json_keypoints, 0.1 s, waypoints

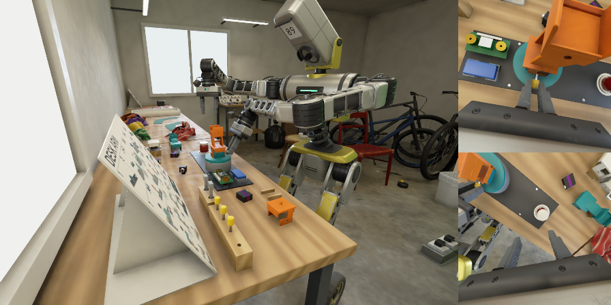R 331 -389 214, 1 0 -100, 53 -85 0, 55. L 370 -184 73, 49 -15 -86, -31 -95 -1, 13. Base. Camera 916 471 352, -60 -73 -32, -77 64 -1
{"right": {"points": [329.3, -388.9, 334.0, 310.8, -356.9, 213.9, 350.2, -420.3, 214.1]}, "left": {"points": [311.7, -166.0, 175.7, 365.2, -200.2, 72.5, 375.4, -168.4, 72.7]}, "base": [0.0, 0.0, 0.000]}

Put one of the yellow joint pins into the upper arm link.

{"right": {"points": [329.5, -387.7, 334.4, 311.6, -355.8, 214.2, 350.8, -419.4, 214.7]}, "left": {"points": [319.9, -168.4, 175.4, 376.0, -196.6, 72.6, 382.2, -177.3, 72.7]}, "base": [0.1, 0.0, 0.000]}
